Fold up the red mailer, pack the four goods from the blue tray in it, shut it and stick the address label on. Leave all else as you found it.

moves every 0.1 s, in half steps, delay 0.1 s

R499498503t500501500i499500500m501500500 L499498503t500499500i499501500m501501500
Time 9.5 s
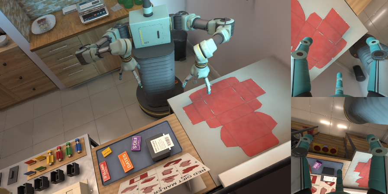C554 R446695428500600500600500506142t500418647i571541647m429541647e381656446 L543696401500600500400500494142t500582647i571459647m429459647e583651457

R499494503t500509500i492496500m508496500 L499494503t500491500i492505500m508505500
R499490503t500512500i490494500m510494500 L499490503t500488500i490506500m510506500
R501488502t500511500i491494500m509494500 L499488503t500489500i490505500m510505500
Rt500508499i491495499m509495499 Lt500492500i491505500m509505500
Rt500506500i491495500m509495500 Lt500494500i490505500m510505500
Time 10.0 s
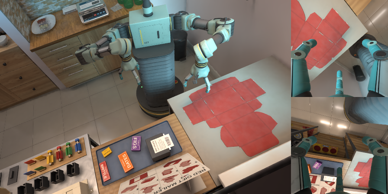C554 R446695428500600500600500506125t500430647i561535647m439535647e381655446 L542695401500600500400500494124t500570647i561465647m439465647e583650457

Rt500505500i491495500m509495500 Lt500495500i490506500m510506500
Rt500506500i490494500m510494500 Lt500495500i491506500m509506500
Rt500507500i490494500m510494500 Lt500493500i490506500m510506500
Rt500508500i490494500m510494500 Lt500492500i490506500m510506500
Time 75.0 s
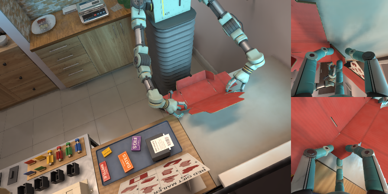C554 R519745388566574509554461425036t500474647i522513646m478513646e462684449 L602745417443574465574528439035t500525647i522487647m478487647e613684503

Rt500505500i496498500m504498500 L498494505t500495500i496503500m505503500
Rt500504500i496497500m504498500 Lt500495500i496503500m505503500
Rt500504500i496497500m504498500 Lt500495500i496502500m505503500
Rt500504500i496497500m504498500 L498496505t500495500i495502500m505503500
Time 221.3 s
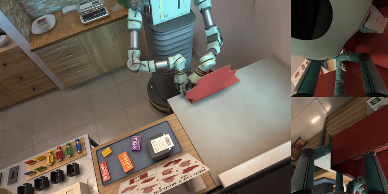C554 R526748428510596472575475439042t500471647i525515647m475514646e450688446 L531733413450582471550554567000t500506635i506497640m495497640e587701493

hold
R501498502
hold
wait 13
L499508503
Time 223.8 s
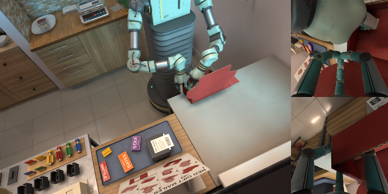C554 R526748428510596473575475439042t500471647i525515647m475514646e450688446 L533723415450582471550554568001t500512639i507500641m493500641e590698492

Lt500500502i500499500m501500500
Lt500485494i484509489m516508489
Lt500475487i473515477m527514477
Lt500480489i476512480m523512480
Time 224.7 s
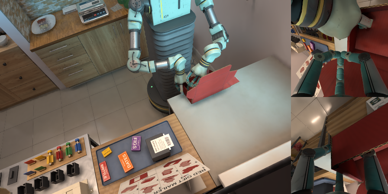C554 R526748428510596473575475439042t500471647i525515647m475514646e450688446 L535717416450582471550554568001t500512643i507500642m494500642e594695491

Lt500502501i503498501m497498501
Lt500489495i487507491m513506491
Lt500479488i474513480m525513479
Lt500479487i474514478m526514478
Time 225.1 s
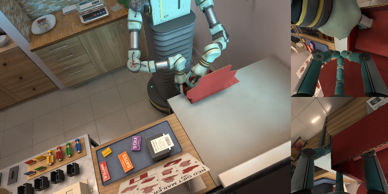C554 R526748428510596473575475439042t500471647i525515647m475514646e450688446 L535717416450582471550554568000t500511642i506500641m495500641e594695491

Lt500485492i480510486m520510485
Lt500492496i487506492m513506492
Lt500498499i495501498m506502497
Lt500504502i503497502m498498502
Lt500505502i504496503m496497503
hold
Lt500493496i490505494m510505493
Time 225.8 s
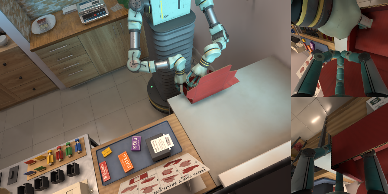C554 R526748428510596473575475439042t500471647i525515647m475514646e450688446 L535717416450582472550554568003t500514644i508499643m493499643e594695491

Lt500481490i477512483m523512482
Lt500478487i474514477m527514477
Lt500484490i479511482m522511482
Lt500490494i486507489m515507489
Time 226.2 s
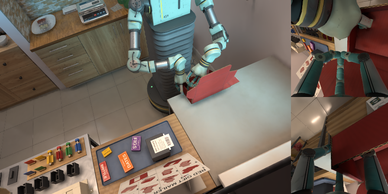C554 R526748428510596473575475439042t500471647i525515647m475514646e450688446 L535717416450582472550554568000t500510642i505500642m495501642e594695491

Lt500497498i493503495m507503495
Lt500503501i501499501m499499501
Lt500506503i504497503m496497503
Lt500505502i504497502
Lt500498499i498501498m503501498
Lt500486493i484509488m517509488
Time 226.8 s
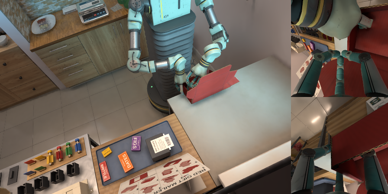C554 R526748428510596473575475439042t500471647i525515647m475514646e450688446 L535717416450582472550554568006t500516645i509498644m492498644e594695491

Lt500477486i473514477m527515476
hold
Lt500487493i482509487m518509486
Lt500494496i490505493m511505492
Lt500500499i497501499m503501498
Lt500506502i505496503m495497503
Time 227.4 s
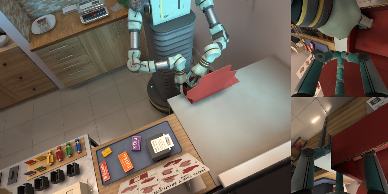C554 R526748428510596473575475439042t500471647i525515647m475514646e450688446 L535717416450582472550554568000t500511643i506501641m495501642e594695491

hold
hold
Lt500493497i492504495m509504495
Lt500482491i479511485m522511484
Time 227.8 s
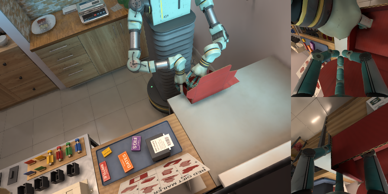C554 R526748428510596473575475439042t500471647i525515647m475514646e450688446 L535717416450582472550554568008t500516644i510497644m491498644e594695491

Lt500477487i472515477m528515476
Lt500482489i477512481m523512480
Lt500489494i484508489m516508488
Lt500495497i491504495m509504494
Lt500502500i499500500m501500499
Lt500506502i504497502m496497502
Li504497502
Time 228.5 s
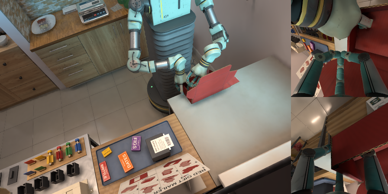C554 R526748428510596473575475439042t500471647i525515647m475514646e450688446 L535717416450582472550554568001t500512643i507500642m494500643e594695491

Lt500499500i499500499m502500499
Lt500487494i485508490m516508490
Lt500478487i474514479m526514478
Lt500480488i475513479m525513478
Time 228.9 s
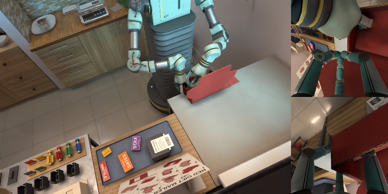C554 R526748428510596473575475439042t500471647i525515647m475514646e450688446 L535717416450582472550554568000t500511643i506500642m495500642e594695491

Lt500486492i481509486m519510485
Lt500493496i488505493m512506492
Lt500499499i496501498m504502498
Lt500505502i504497503m496497503
Lt500505502m496497502
Li503497502
Lt500491495i488505492m512506492
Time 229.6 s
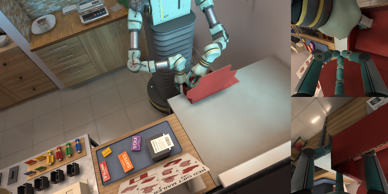C554 R526748428510596473575475439042t500471647i525515647m475514646e450688446 L535717416450582472550554568005t500515645i509499644m492498644e594695491

Lt500480489i476512481m524513481
Lt500478487i474514477m526514477
Lt500484491i479511483m521511483
R500488504t500501500i499499500m501500500 L510496509t500491495i486507490m514507490
R498468510 L530492520t500497498i494503496m506503496
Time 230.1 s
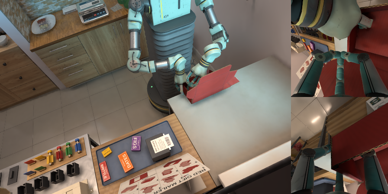C554 R526748428510596473575475439042t500471647i525515647m475514646e450688446 L535717416450582472550554568000t500510643i505501642m495501642e594695491

R498448510503500501500 L555488535t500504501i502498501m498499501
R502434504508498503500 L575486548t500505502i504497503m496497503
R504428494516498506500 L588484556i504497502e574502549
R509428481521498508500 L594484560t500499500i497500499m503501499e575500552
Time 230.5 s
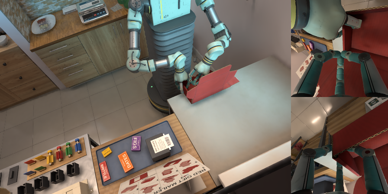C554 R526742429510596474575476439040t500472647i524514647m476514646e450685444 L542716420451582471550554568003t500514644i508499643m493499643e601695494

R510428474524496509500 L593484558t500487494i483508489m517509489e571498554
R512430468524496511500 L587486554t500478487i473514478m527514477
R521440469526496510500 L569488544i477512480m524512479
R535460470526498509500 L543492529t500489493i484508488m516508487
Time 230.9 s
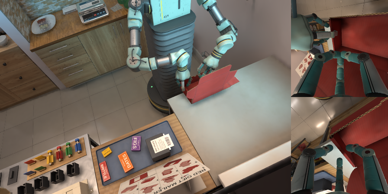C554 R527732426505599485577486438040t500472647i524514647m476514646e453675438 L556714428450582471550554568000t500510643i505500642m495501642e612695503

R543486475523500507500 Lt500496497i492504495m509504494
R540510481518500505500 Lt500502501i500499501m501500500
R529526487511500504500 Lt500505502i504497503m497497502
R515532494 Lm497497502
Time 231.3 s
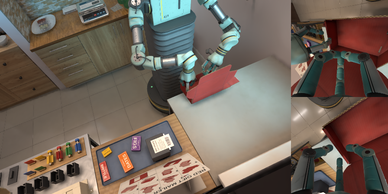C554 R533728421501600498578498438040t500472647i524514647m476514646e463670436 L562714431450582471550554568000t500512643i506500642m494501643e617695507

R504532500 Lt500499500i499500499m502500499
R501528502 L497496503t500487494i484508489m515508489
R496528502 Lt500478487i474514477m526514477
R496528502 Li477512480m523512480
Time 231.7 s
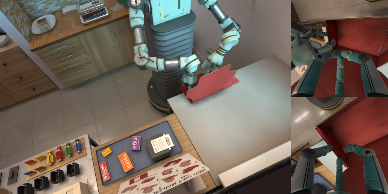C554 R535731421500600500578500438040t500472646i524514647m476514646e466672436 L561713432450582471550554568000t500512644i506500643m494500643e617694507

R496528502 Lt500489493i484508488m516508488
Rt500501500i497498499m501499500 Lt500496498i492503495m508504495
Rt500504499i493496497m505497499 Lt500502500i500499500m501500500
Rt500508498i489494495m510495497 Lt500505502i504497503m496497503
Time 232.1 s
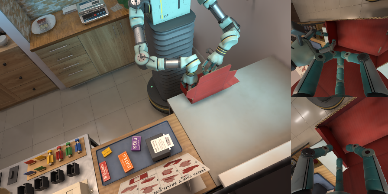C554 R535732420499600500578501438040t500472646i524514647m476514645e467672437 L561713432450582471550554568000t500511643i506501642m495501642e617694507

Rt500511497i487493494m513492495
Rt500512497i490494495m512493495 Lt500499500i499500499m501500499
Rt500509498i496498498m505497498 Lt500487494i484508489m516508489
Rt500492505i514508506m488507506 Lt500478487i474514478m527514477
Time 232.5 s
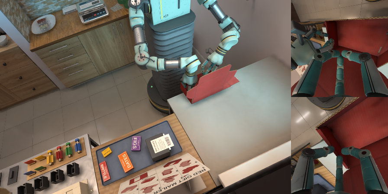C554 R534732421499600501578502438016t500479642i511506641m487507641e467672437 L561713432450582471550554568005t500515645i509498644m492498644e617694507

Rt500488507 Li477512481m523512480
R498498501500500500500t500486508i512507505 Lt500489494i484508489m516508488
R497502503t500486507m487506505 Lt500496497i492503495m508504494
Rt500485506m486506504 Lt500502500i500499500m501500500
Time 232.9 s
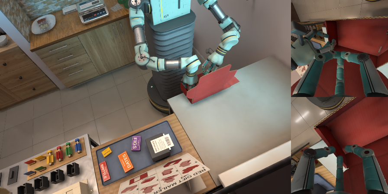C554 R535732420499600500578501438029t500479644i523513646m484511644e467672436 L562713432450582471550554568000t500510643i506501642m495500642e617694507

Rt500485505m487505503 Lt500505502i504497503m496497503
Li504497502
Rt500487504 Lt500499500i499500499m501500499
R492518508m502499500 Lt500487493i484508489m516509488
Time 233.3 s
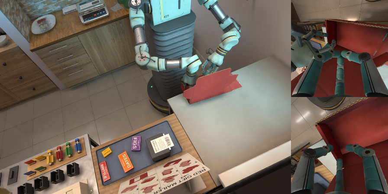C554 R535731420498600501578502438043t500473647i524514647m471516648e468671436 L562714432450582471550554568005t500515645i509498644m492498644e617694507

R490532511498502496500m505497499 L496496502t500478487i474514478m526514477
R489538514m506497499 L494494502t500480488i475513479m525513478
Rt500488503 Lt500487493i483508487m518509486
Lt500494496i490504493m510505493
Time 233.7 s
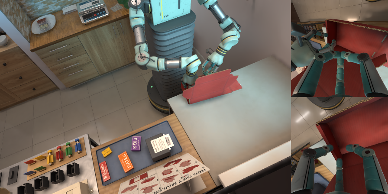C554 R535731420499600500578501438040t500474646i524514647m474515647e467672436 L561713432450582471550554568000t500510643i505501641m495501642e617694507

R491536510500500496500t500485504 Lt500500499i498500499m503501499
Rt500483505 L499500498t500506502i504497503m496497503
Li504497503
Rt500482506
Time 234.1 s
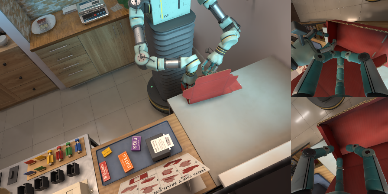C554 R535732421499600500578501438038t500476644i524514647m476514647e467672437 L561713432450582471550554568001t500513644i507500642m494500643e617694506

Lt500490495i488506492m512506491
Lt500480489i476513481m524513481
Rt500481506 Lt500478487i473514477m526514477
Lt500484491i479510483m521511483
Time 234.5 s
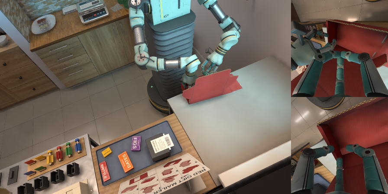C554 R535732421499600500578501438038t500476644i524514647m476514647e466672437 L561713432450582471550554568000t500511643i506501642m495500642e617694506

L497498499t500491495i486506490m514507490
Lt500497498i494502496m506503496
Rt500481507 Lt500503501i502498501m498499501
Rt500480507 L498498501t500505502i504497503m496497503
hold
Lt500496498i494503497m506503497
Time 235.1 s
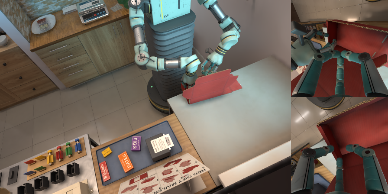C554 R535732421499600500578501438038t500475645i524514647m476514647e467672436 L561713432450582471550554568004t500514644i509499644m492499644e617694506

Lt500484491i480510485m520511485
Rt500480506 Lt500477486i472514476m528515475
Lt500484491i478510483m521511482
Lt500491495i486506490m514507490
Lt500498499i494502497m506503496
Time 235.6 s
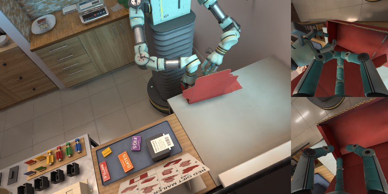C554 R535732421499600500578501438038t500475645i524514647m476514647e467672436 L561713432450582471550554568000t500510643i506501642m495500642e617694506

Rt500479506 Lt500504501i502498501m498499501
Lt500505502i504497502m496498502
Lm497498502
Lt500496498i493503496m507503496
Lt500484492i480510487m520510486
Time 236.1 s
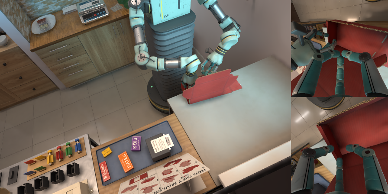C554 R535732421499600500578501438038t500475645i524514647m476514647e467672436 L561713432450582471550554568006t500515645i509498644m492499644e617694506

Lt500477486i472514477m528514476
Lt500484490i478510483m522511482
Lt500491495i486506491m514507490
Lt500498499i494502497m507503496
Lt500504501i502498501m499498501
Lt500505502i504497502m497497502
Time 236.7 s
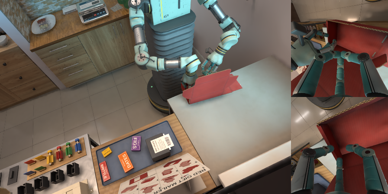C554 R535732421499600500578501438038t500475645i524514647m476514647e467672436 L561713432450582471550554568000t500512643i506500642m494500643e617694506

Rt500478506
Lt500495498i494503496m506503496
Lt500484491i481510486m519510485
Lt500477486i473514477m526515476
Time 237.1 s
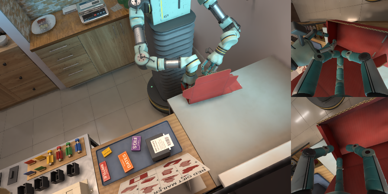C554 R535732421499600500578501438038t500475645i524514647m476514647e467672436 L561713432450582471550554568001t500512644i507500642m494500643e617694506

Lt500484491i479510484m521511483
Lt500491495i487506491m513507490
Lt500498499i495502497m506503497
Lt500504502i502498502m498498502
Lt500505502i504497503m496497503
hold
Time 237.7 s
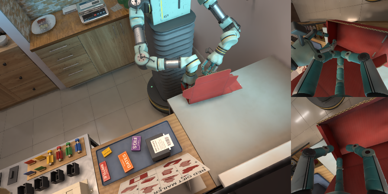C554 R535732421499600500578501438038t500474645i524514647m476514647e467672436 L561713432450582471550554568002t500513644i507500643m494500643e617694506

Lt500497499i496501498m504502498
Lt500486492i482509487m518509487
Rt500479507 Lt500477486i472514476m528515476
Lt500482489i477512481m523512480
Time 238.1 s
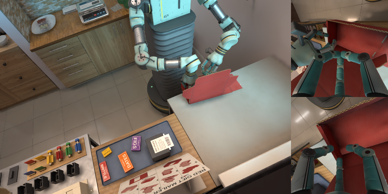C554 R535732421499600500578501438038t500474645i524514647m476514647e467672436 L561713432450582471550554568000t500511643i506500642m495500642e617694506

Lt500490494i485507489m516508488
Lt500496498i492503496m508504495
Lt500503501i500499501m500499500
Rt500478505 Lt500505502i504497502m496497502
hold
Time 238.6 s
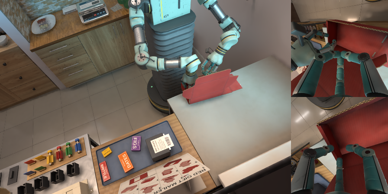C554 R535731421499600500578501438038t500475646i524514647m476514647e467672436 L561713432450582471550554568001t500513644i507500643m494500643e617694506

Rt500479505 Lt500499500i498500499m502501499
Lt500487493i484508489m516509489
Lt500478487i474514478m527514478
Lt500480487i475513478m525513477
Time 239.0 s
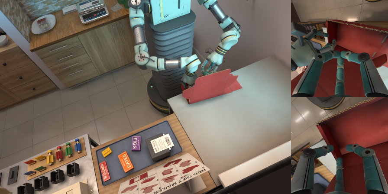C554 R535732420499600500578501438039t500474646i524514647m476514647e467672436 L561713432450582471550554568000t500511643i506500642m495501642e617694506

Lt500487493i482509487m518509486
Rt500480505 Lt500494496i490505493m511505492
Lt500500499i498500499m503501499
R491536510 Lt500505502i504497503m496497503
Lm496497502
hold
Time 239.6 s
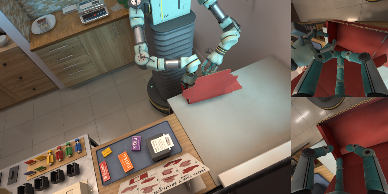C554 R535732421499600500578501438039t500474645i524514647m476514647e467672436 L561713432450582471550554568003t500514644i508499643m493499644e617694506

Lt500491496i488506492m512506492
Rt500481505 Lt500480489i476512481m524513481
Lt500478487i474514477m527514477
Lt500484490i479511482m521511482
